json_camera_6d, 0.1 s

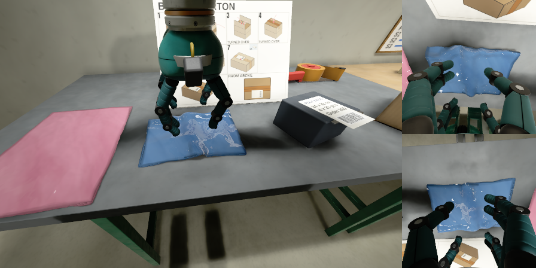R -13 -20 272, 0 76 65, -99 8 -9, 55, tips 0 -37 145, 12 36 147, -12 36 147. L -31 -85 348, -2 76 65, 99 -7 11, 56, tips 0 37 145, 12 -36 147, -12 -36 147. Base. Head -7 40. Camera 235, 0 -76 -65
{"right": {"position": [-0.013, -0.020, 0.272], "rotation": [0.127, 0.649, -0.750, -0.992, 0.084, -0.095], "gripper": 0.055, "thumb": [0.000, -0.037, 0.145], "index": [0.012, 0.036, 0.147], "middle": [-0.012, 0.036, 0.147]}, "left": {"position": [-0.031, -0.085, 0.348], "rotation": [-0.129, -0.643, 0.755, 0.991, -0.068, 0.111], "gripper": 0.056, "thumb": [0.000, 0.037, 0.145], "index": [0.012, -0.036, 0.147], "middle": [-0.012, -0.036, 0.147]}, "base": [0.000, 0.000, 0.000], "head": [-0.124, 0.705]}

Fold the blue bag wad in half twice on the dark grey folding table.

{"right": {"position": [-0.013, 0.005, 0.294], "rotation": [0.126, 0.647, -0.752, -0.992, 0.084, -0.094], "gripper": 0.056, "thumb": [0.000, -0.037, 0.145], "index": [0.012, 0.036, 0.147], "middle": [-0.012, 0.037, 0.147]}, "left": {"position": [-0.029, -0.059, 0.370], "rotation": [-0.129, -0.641, 0.757, 0.991, -0.068, 0.111], "gripper": 0.056, "thumb": [0.000, 0.038, 0.145], "index": [0.012, -0.036, 0.147], "middle": [-0.012, -0.036, 0.147]}, "base": [0.000, 0.000, 0.000], "head": [-0.122, 0.703]}
